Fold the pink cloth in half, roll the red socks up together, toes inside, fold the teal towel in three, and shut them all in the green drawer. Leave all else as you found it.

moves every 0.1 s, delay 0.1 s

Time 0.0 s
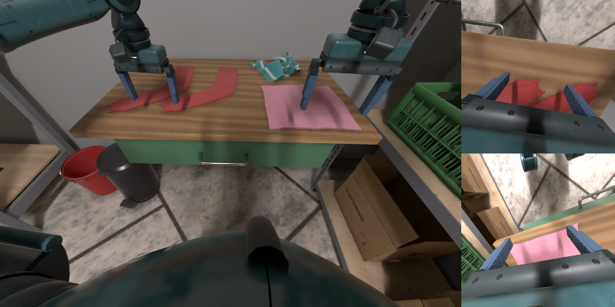C547 R549551331500600501401500515110e604507280 L445562361500600501401500515110e394518305

hold
R500498500 L500498500
R500494500e500494500 L500494500e500494500
R500489500e500488500 L500488500e500488500
R500484500e500483500 L500483500e500483500
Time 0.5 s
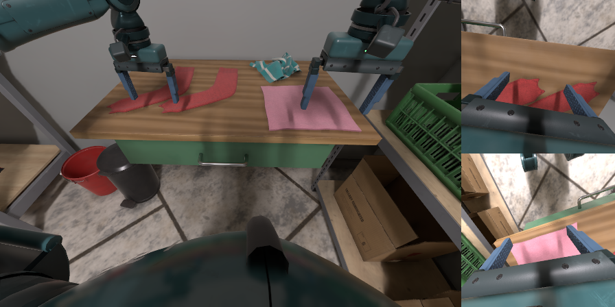C547 R549551331500600501401500514110e604507280 L445561361500600501401500515110e394518305

R500479500e500480500 L500479500e500480500
R500473500e499477500 L500474500e501477500
R500474500e499478500 L500475500e501478500
R500480500e500480500 L500480500e500480500
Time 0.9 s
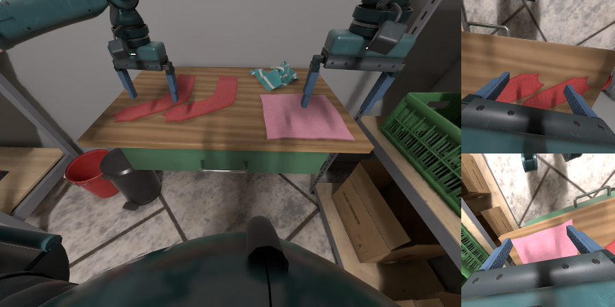C547 R550549331500600501401500515110e604506280 L445560361500600501401500515110e395518305

R500482500e500480500 L500482500e500480500
R500481500e500480500 L500480500e500480500
R500480500e500481500 L500480500e500481500
R500481500e500481500 L500482500e500482500
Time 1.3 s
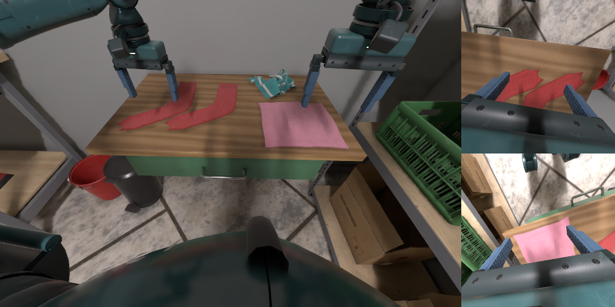C547 R550549331500600501401500514110e604506280 L445560361500600501401500515110e395518305

R500481500e500481500 L500481500e500481500
R500481500e500481500 L500481500e500481500
R500482500e500481500 L500481500e500481500
R500481500e500481500 L500481500e500481500
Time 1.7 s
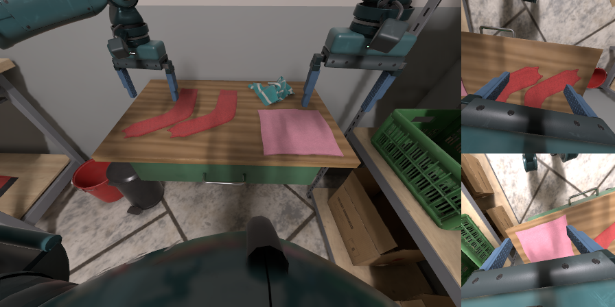C547 R550549331500600501401500515110e604506280 L445560361500600501401500515110e395518305

R500481500e500481500 L500482500e500481500
R500482500e500481500 L500482500e500481500
R500481500e500481500 L500481500e500481500
R500481500e500481500 L500481500e500481500
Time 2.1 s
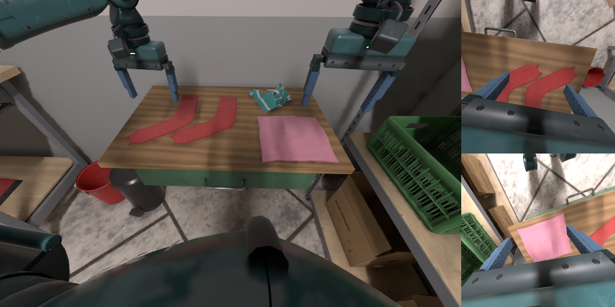C547 R550549331500600501401500514110e604506280 L445560361500600501401500515110e395518305

R500481500e500481500 L500481500e500481500
R500481500e500481500 L500481500e500481500
R500483500e501482500 L500483500e499482500
R500487500e501483501 L500487500e499482500
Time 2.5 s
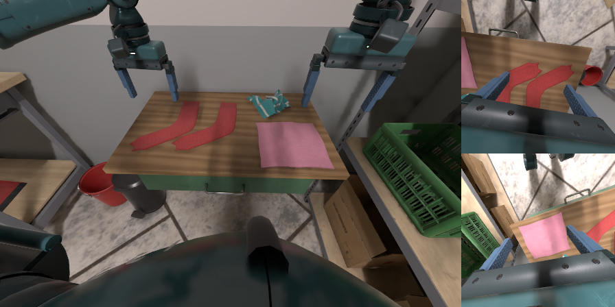C547 R550549331500600501401500514110e604506280 L445560361500600501401500515110e395518305

R500492500e501489500 L499492500e499488500
R500497500
L500500500
hold
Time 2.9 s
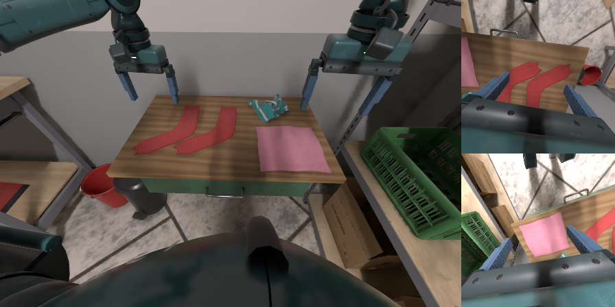C547 R550551331500600501401500514110e604507280 L445562361500600501401500515110e394518305

hold
hold
R502505504500504501460 L508504501500504500460
R506512510499509501460 L517509501500509500460
R511522517499516502460 L530516502499515500460
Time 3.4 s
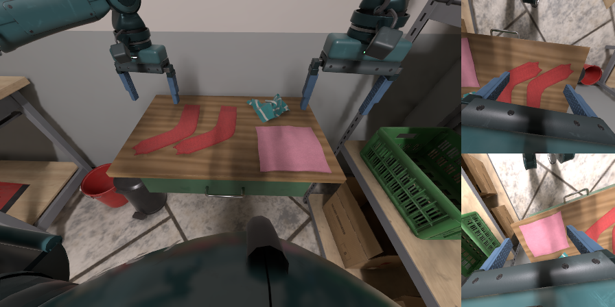C547 R550552332500600500402499519102e604508280 L447563361500600501402500519100e396519307

R513529523499521503460 L541523503499521500460
R515534527498525503460 L548527503499525500460
R516536528498526503460 L550528503499526499460e535507520
R516536528498526503467 L551528503500527499500
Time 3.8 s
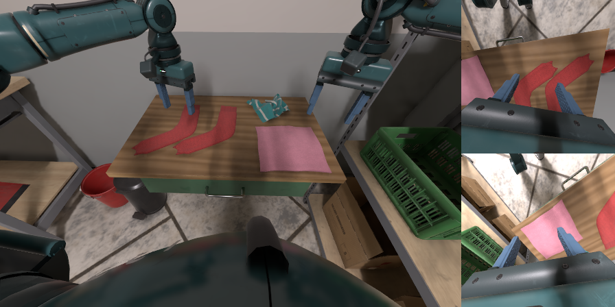C547 R556565342495600498413497549066e604515284 L465573362500600499413500549064e409522315

R516536528498527503500 L551528503500527499500
R516536529497527503500 L552529503499527499500
R517536529497526503500 L551528503499526499500
R516536529497526502500 L551528503500526499500
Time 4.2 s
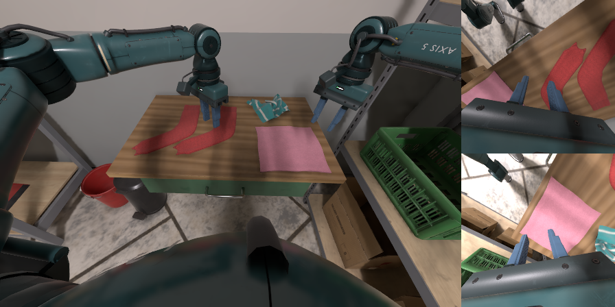C547 R562581354489599496439496579038e600524290 L488586363500600497439502579038e428529322

R516535529496526502500 L551528503500526499500e549517505
R515533528496525502500 L549527503500525499500e550516501
R514531526497523502500 L545525503500523498500e548516498
R510524520498518501500 L534519503500518499500e539512496
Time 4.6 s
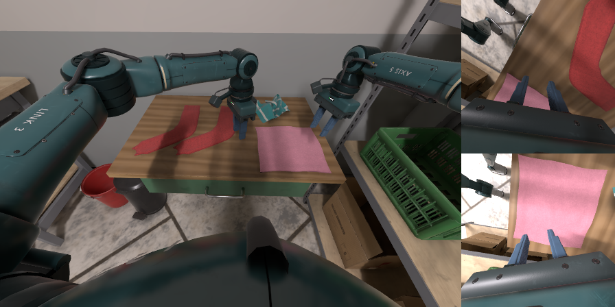C547 R569597366484598494474501596038e591535297 L509598364500600497474503596038e450537323

R506515513498512501500 L522512502500512499500
R502505506 L510506501500506499500
R501501502
R500500501501500499500
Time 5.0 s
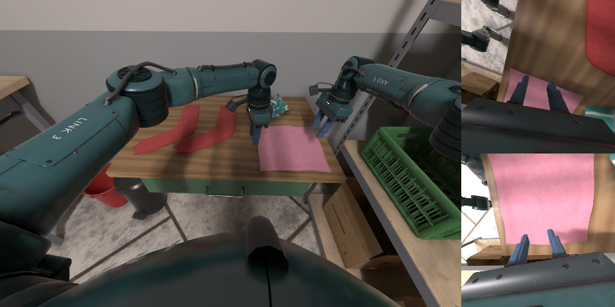C547 R571602371481598494488504599038e585538300 L518602365501600496489504599038e457539322

R500500500
hold
hold
B501500500
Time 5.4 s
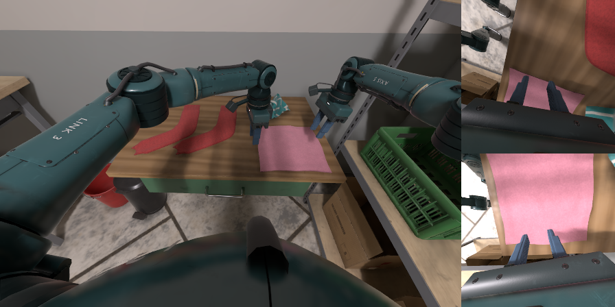C547 R571602371482598495488503599038e586538300 L517602365501600496489504599038e457539322

B507503496
B519509490
B532515483
B543520478
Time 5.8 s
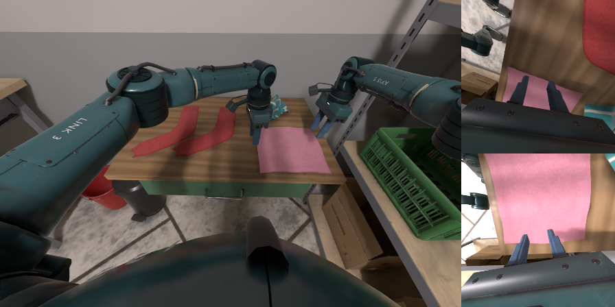C547 R571602371482598495488503599038e586538302 L517602365501600497489503599038e457539325

B551523474
B554524472
B554524472
B549522474
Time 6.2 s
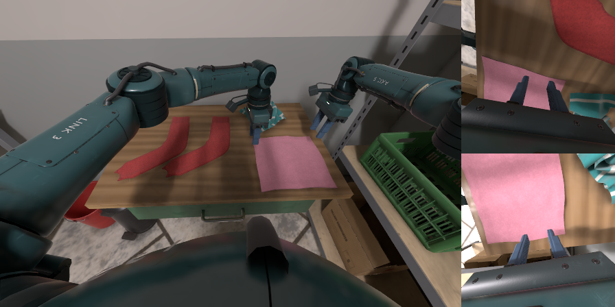C547 R571602371482598495488503599038e586538302 L517602365501600496489504599038e457539325

B542519478
B531514484
B518508491
hold
